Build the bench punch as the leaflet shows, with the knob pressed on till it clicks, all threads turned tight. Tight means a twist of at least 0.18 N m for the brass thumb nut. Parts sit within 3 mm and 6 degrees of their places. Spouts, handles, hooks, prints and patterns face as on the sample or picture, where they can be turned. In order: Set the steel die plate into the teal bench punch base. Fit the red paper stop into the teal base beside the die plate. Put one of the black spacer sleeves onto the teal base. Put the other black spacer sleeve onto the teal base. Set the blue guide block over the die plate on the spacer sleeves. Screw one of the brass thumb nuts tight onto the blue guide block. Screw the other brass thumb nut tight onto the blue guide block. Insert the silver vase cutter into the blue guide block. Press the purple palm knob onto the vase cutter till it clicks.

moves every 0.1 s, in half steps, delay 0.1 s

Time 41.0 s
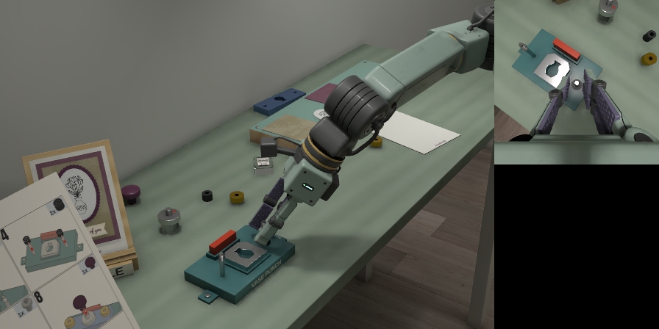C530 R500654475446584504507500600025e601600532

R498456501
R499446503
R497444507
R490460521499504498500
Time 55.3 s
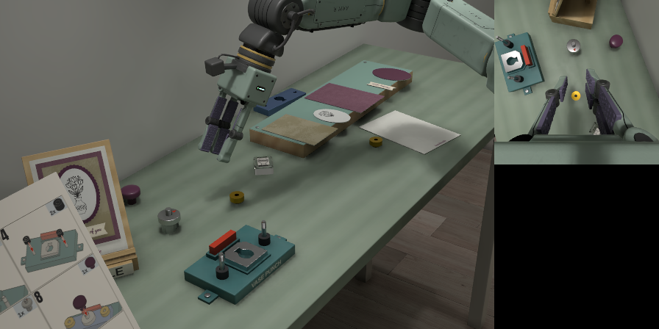C530 R483637511458587473448501585040e581599580

R512502521495528493500
R514502524496532491500
R516502526494534492500
R517502527494536492500
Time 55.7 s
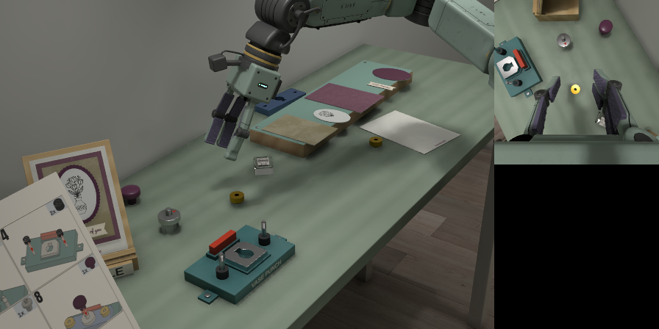C530 R486637516458588479467507594057e585596580

R517502527494538492500
R517502527495538493500
R517502527494536495500
R517502527495536496500
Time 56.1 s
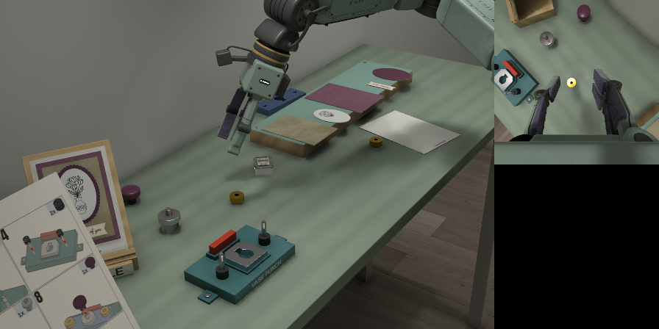C530 R489638521457589486491511599057e588593581

R518502526495536496500
R518502526493536497500
R517502527493536497500
R517502527494536499500
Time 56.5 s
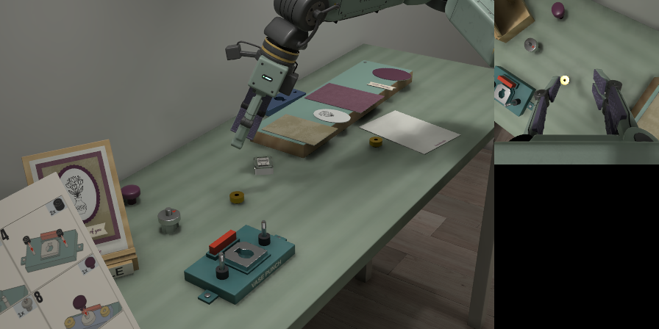C530 R492638526456590493517516597057e593590581

R516500526494538499500
R517500527493538500500
R517502527493536500500
R517504527494536502500
